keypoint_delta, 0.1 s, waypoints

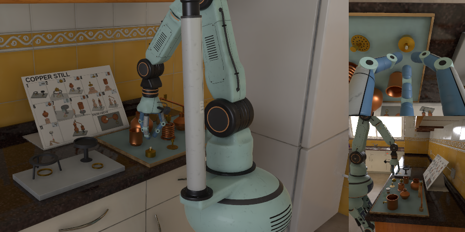R -76 534 1400, 0 100 0, -97 0 -25, 18, tips 0 -17 147, 15 8 147, -15 8 147. Base. Camera 630, 1 31 95, 100 -3 0

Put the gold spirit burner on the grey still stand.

R501516500503499501494499499t500500500i500501500m499501500 B500500500
